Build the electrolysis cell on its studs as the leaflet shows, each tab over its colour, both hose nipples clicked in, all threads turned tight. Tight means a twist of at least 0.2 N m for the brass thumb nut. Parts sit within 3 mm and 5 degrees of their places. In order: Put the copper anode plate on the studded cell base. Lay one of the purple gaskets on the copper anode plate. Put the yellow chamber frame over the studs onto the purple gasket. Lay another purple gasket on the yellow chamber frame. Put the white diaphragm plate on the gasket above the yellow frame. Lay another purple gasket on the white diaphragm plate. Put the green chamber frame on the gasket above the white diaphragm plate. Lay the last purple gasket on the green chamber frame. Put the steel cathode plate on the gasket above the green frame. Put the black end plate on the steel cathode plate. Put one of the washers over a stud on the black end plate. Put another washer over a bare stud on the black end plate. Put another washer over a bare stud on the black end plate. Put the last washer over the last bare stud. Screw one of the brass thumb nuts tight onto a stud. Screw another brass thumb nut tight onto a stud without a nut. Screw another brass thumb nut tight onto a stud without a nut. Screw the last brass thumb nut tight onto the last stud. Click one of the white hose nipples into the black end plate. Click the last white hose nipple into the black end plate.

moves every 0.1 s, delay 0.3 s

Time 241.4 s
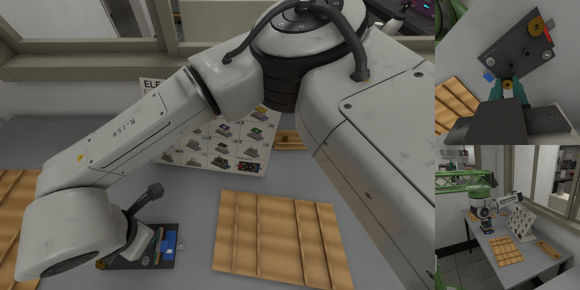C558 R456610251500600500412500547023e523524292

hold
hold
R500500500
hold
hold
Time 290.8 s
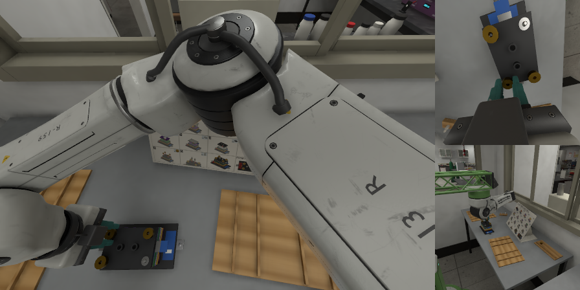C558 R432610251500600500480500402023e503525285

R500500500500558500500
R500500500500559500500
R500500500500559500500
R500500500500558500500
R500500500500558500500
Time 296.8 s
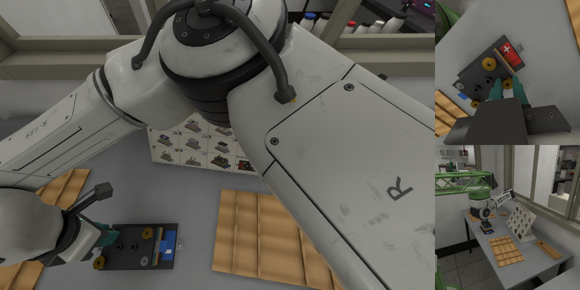C558 R434608251500600500410500544024e504520284

R503488501
R507479502
R517480504
R530488506
R542496510
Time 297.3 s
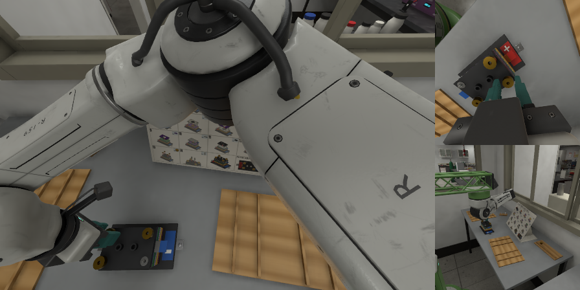C558 R434605251500600500410500544032e504518284

R550500512
R554501513
R555502512
R554503513
R554503513
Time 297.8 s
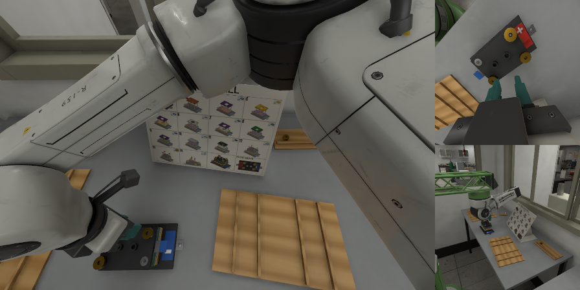C558 R452600255500600500410500544032e521511290

R554504513
R555505513
R555506513
R554506512
R553506512500497500500e552492487
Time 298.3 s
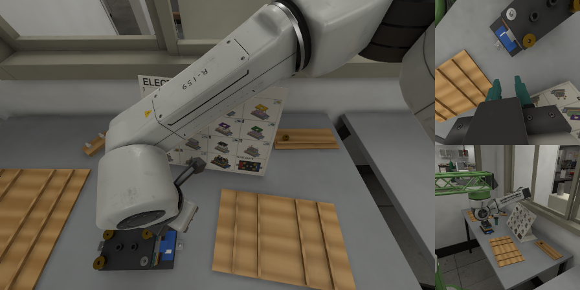C558 R481602262500600500410500544032e549507294

R551506512500493500500
R549506511500488499500
R548506511500483499500
R547505511500481500500
R547505512500481500500e551504471
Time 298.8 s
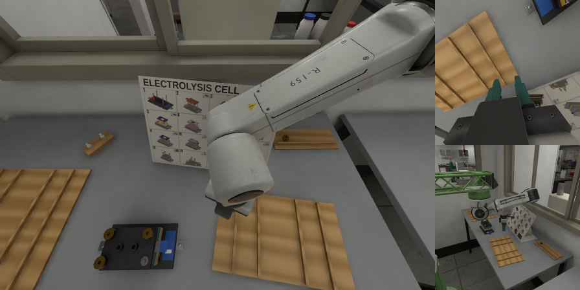C558 R510605269499600500408499540032e579504288

R546505511500481500500e548506469
R547505511500481500500e542501467
R547505511500481500500e541506464
R547506511500481500500e538507463
R547506512500481500500e529501466
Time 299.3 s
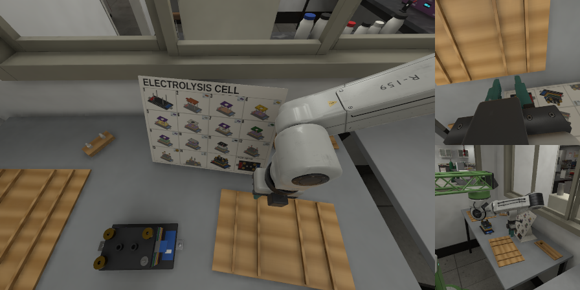C558 R536608275500600500400500507032e605503274

R545506514500480499500e522497471
R541506521501480500500
R534506530501481500500
R524506538500481500500
R512506544500480500500
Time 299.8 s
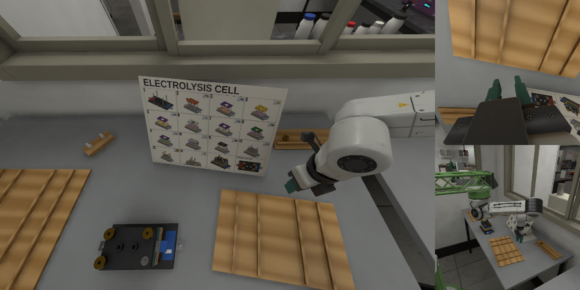C558 R561612281500600500404500472032e623504255

R504506547500480500500
R500506548500481499500
R499506548501481499500
R498505548501481500500
R498505548501481500500
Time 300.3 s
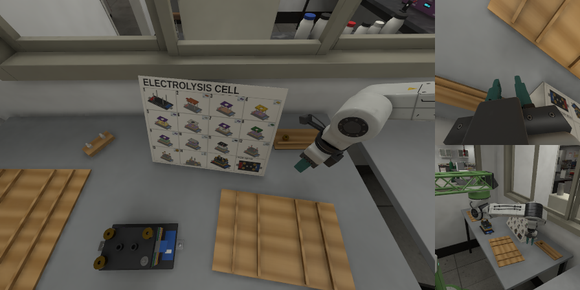C558 R572615302499600499420499440032e623510256

R499505546501482500500
R499504537500486500500
R499502527500492500500
R499501515501497500500
hold
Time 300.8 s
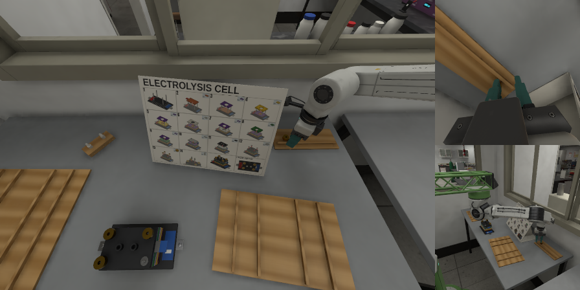C558 R572618328500600500446500416032e614521269

hold
hold
R500508501
R500516501
R500516500
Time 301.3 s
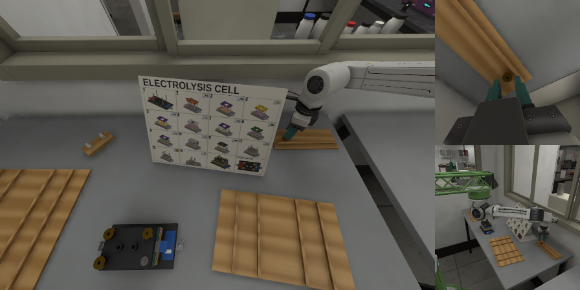C558 R572619335500600500452500412032e611524272

R500510500
R500505500
hold
hold
R500500500500499500468
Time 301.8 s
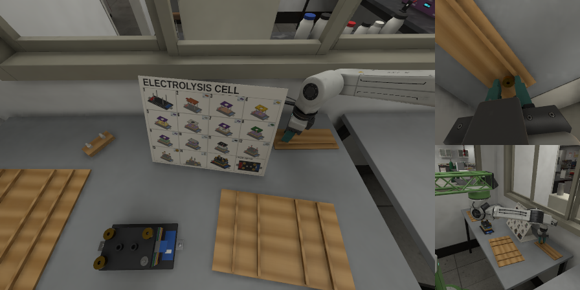C558 R572625336500600500452500412032e610528273

hold
hold
hold
hold
hold
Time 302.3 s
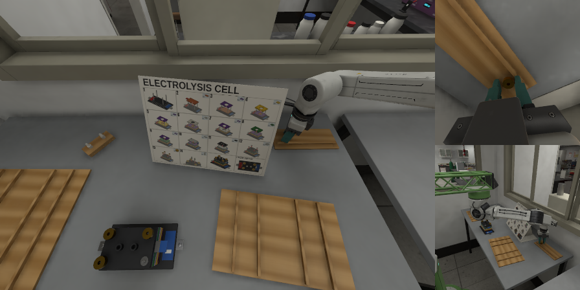C558 R572626336500600500453500412032e610529273

hold
hold
R500497500
R500489499
R502480498500499500500
R510477491500493500500
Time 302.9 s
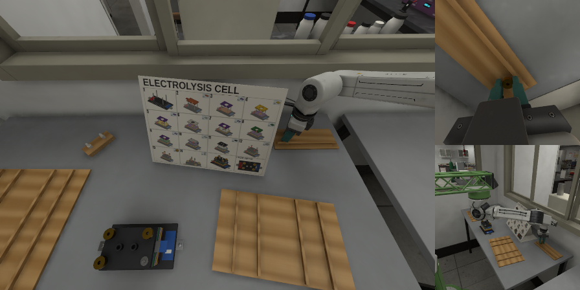C558 R572626336500600500453500412024e610529273

R519479483500486500500
R529485475500478500500
R535490469499473500500
R535493465499471500500
R529493464500472500500
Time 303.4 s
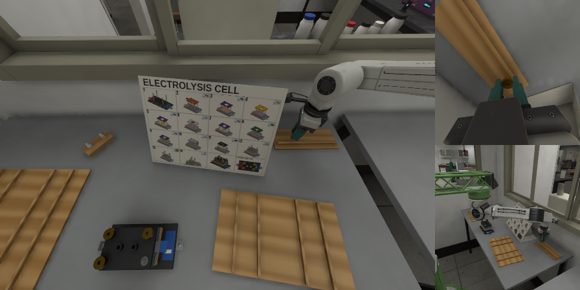C558 R578616331500600501466500406024e615522268

R511493462500472500500
R492492462499472500500
R473492466499472500500
R461493471500471500500
R454493474500470500500
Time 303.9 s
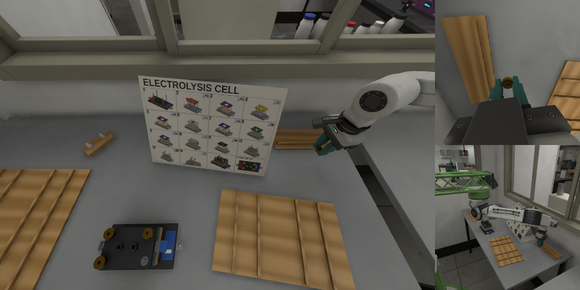C558 R590612311500600501519501402024e628516250

R452493474499469500500
R451493474499468500500
R451493474500468500500
R451493473500468500500
R451493473499468500500
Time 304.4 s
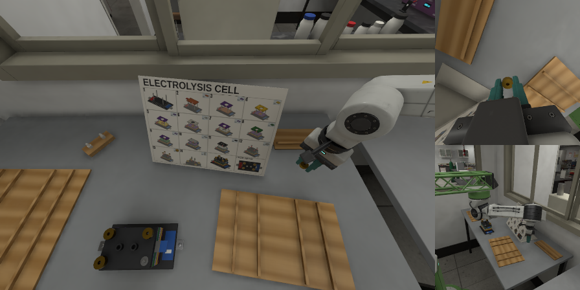C558 R568608296500600500569500428024e627510252

R451493474499468500500
R451493474500468500500
R451493473500468500500
R451493473500468500500
R451493473499468500500
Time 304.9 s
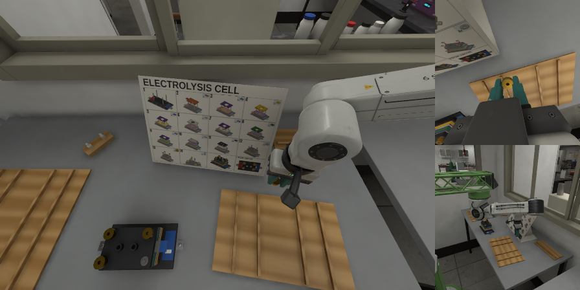C558 R541605282500600500598500480024e615508266

R452493474499468500500
R451493474500468501500
R451493473500468501500
R451494473500468500500
R451495473500468500500
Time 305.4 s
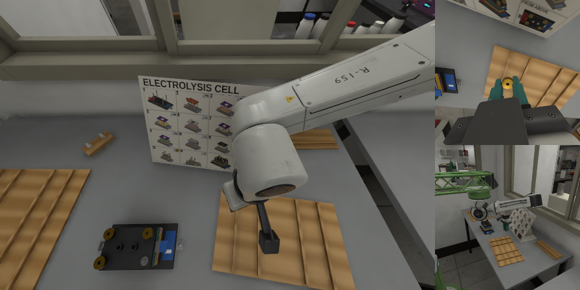C558 R515601268500600500592500540024e590509284

R451497473500468500500
R451498474500468500500
R451499474500468500500
R452499473499469501500
R453500474499469501500
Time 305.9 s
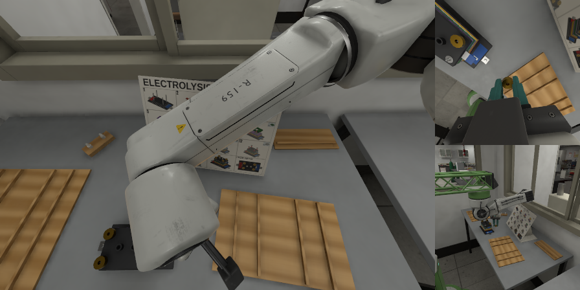C558 R488599253500600500552499585024e556511294

R455500476500472500500
R464500480500482500500
R475500486500493501500
R487500493
hold
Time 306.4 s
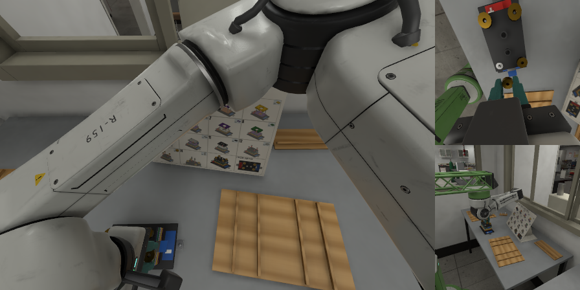C558 R463599240501600500500500600024e524515292

R500499500500500500500
hold
R500500500
R501505500
R501510500
R500512500
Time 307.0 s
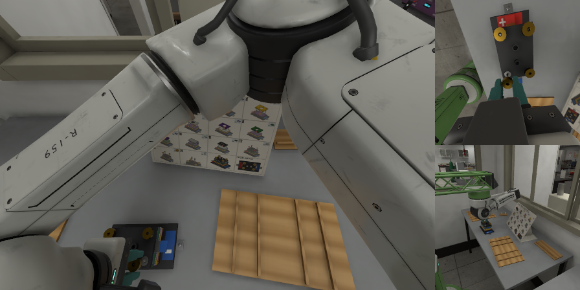C558 R458599237500600500497500600024e517516290

R500511500
R501508500
R500506500
R500504500
R500504500
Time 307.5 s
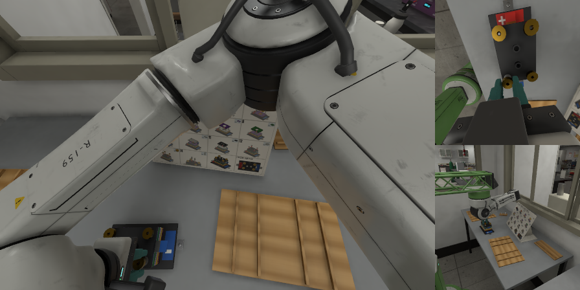C558 R458604237500600500497500600024e516519290

R500503500
R500502500
hold
hold
R500501500501523500500
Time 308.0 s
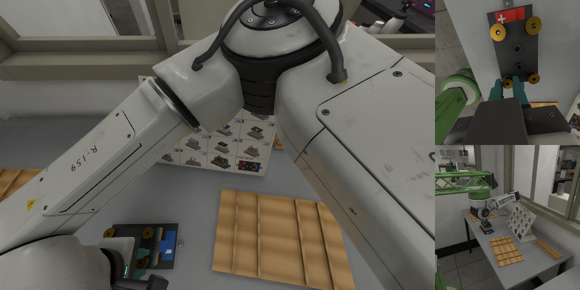C558 R458606237500600500497500600024e516521290

R500501500501546500500
R500501500500554500500
R500500500500555500500
R500500500500556500500
R500501500500556500500
R500501500500555500500
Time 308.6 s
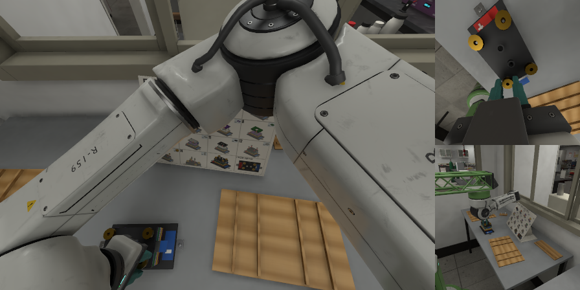C558 R458607237500600500548500588024e516521290

R500501500500555500500
R500501500501556500500
R500500500501556500500
R500501500500555500500
R500501500500555500500
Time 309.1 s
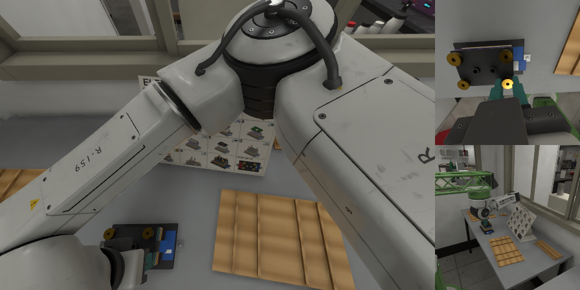C558 R458607237500600500600500504024e516523290

R500501500500555500500
R500501500500555500500
R500501500500556500500
R500500500500556500500
R500501500500555500500
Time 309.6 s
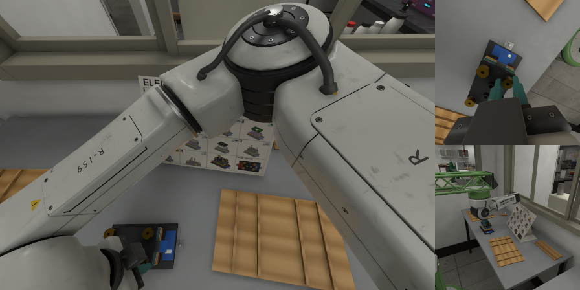C558 R458607237500600500554500416024e517525290

R500501500500555500500
R500501500500555500500
R500501500500555500500
R500501500500555500500
R500501500500556500500
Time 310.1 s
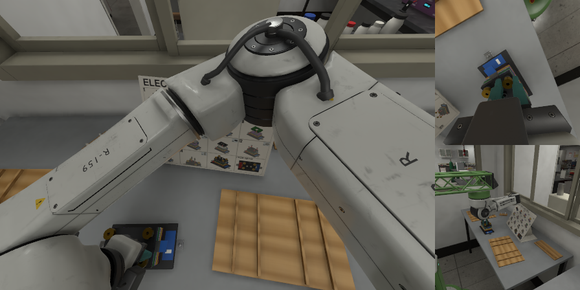C558 R458607237500600500455500411024e517527291

R500501500500556500500
R500501500500555500500
R500501500500555500500
R499501500500552500500
R499501500500532500500
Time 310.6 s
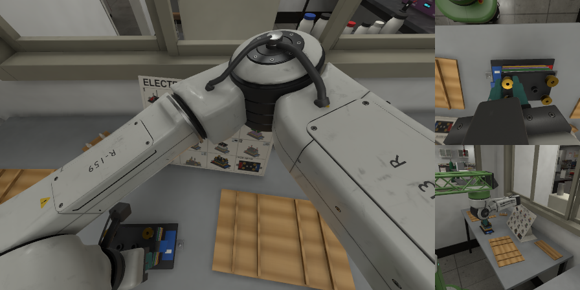C558 R458607237500600500400500493024e518530291

R499501500500512500500
hold
hold
R500500500500500500500
hold
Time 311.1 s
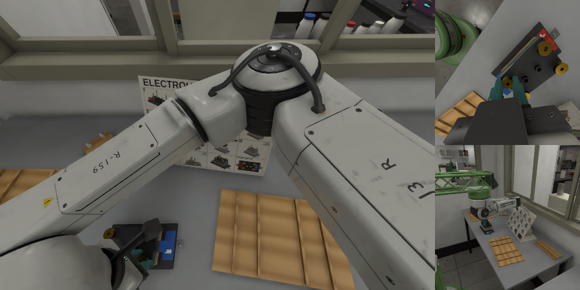C558 R458607237500600500419500559024e519533291

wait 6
R500500500500500500510
R500500500500500500507
hold
hold
hold
hold
hold
R500500500500485500500
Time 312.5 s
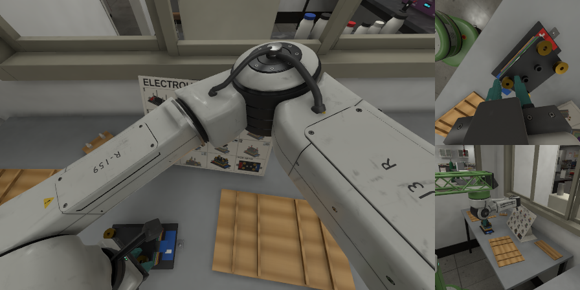C558 R458607237500600500420500560031e519533291

R500500500500462500500
R500500500500448500500
R500500500500443500500
R500500499500442500500
R500500499500442500500
R500500500500442500500
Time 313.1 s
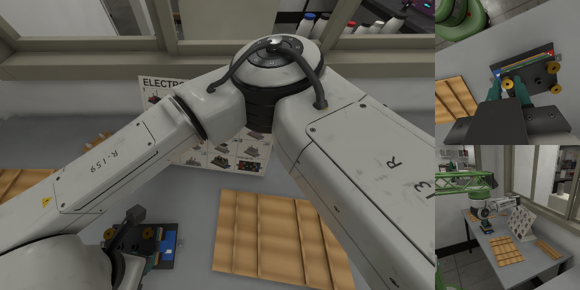C558 R458607237500600500400500506031e519531291

R500500500500442500500
R500499500500441500500
R500499500500441500500
R500500500500442500500
R500500500500442500500
